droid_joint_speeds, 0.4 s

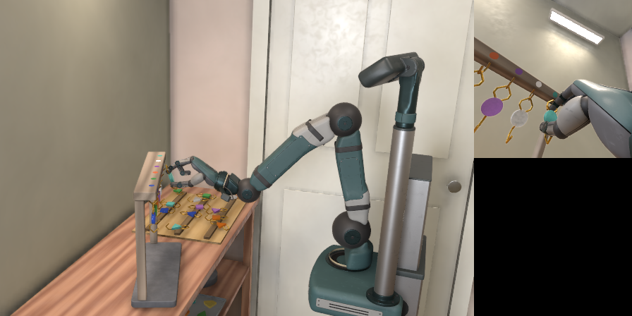R joints -12 2 135 -63 15, 593 136 264, 87 34 -35, 41 -12 90, 14, tips 15 25 125, 15 66 125, 7 44 69. Torso joints 468. Base. Camera -97 1491 798, 32 -90 -30, -94 -34 3

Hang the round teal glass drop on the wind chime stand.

[-0.01, 0.37, -0.10, -0.58, 0.08, 1.00, 0.000, 0.000, 0.000, 0.000, 0.000, 0.000, 0.000, 0.000, 0.000, 0.000, 0.000, 0.000, 0.000]
